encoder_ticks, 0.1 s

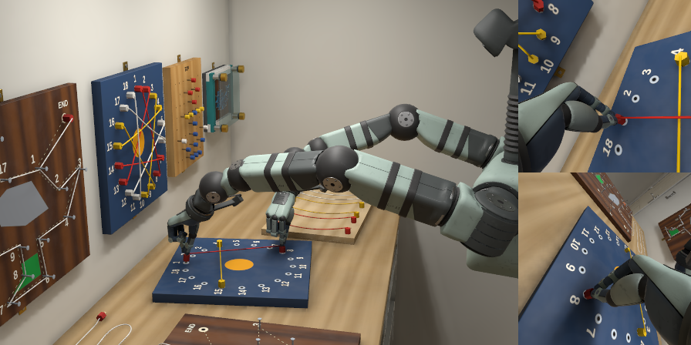R joints 116 -8 28 55 -25 -48 -55, 559 101 873, 0 4 -100, -5 100 4, 0, tips 13 33 105, 14 42 105, 5 37 59, -8 34 53. L joints 114 16 26 47 18 -27 -37, 733 259 878, 5 -1 -100, -99 13 -5, 0, tips 12 -35 105, 14 -44 106, 5 -36 60, -8 -34 53. Torso joints 602. Base. Camera -120 1492 1482, 45 -85 -27, -88 -47 -1
3365,1955,2364,2675,1764,1501,1425,0,13,33,105,14,42,105,5,37,59,-8,34,53,3345,2234,2343,2583,2256,1735,1632,0,12,-35,105,14,-44,106,5,-36,60,-8,-34,53,602,0,0,2048

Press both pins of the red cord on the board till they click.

3359,1954,2361,2676,1764,1505,1421,1,13,38,104,14,39,104,5,37,59,-8,34,53,3339,2233,2344,2581,2253,1738,1633,0,12,-39,104,15,-41,105,5,-36,61,-8,-34,54,602,0,0,2048
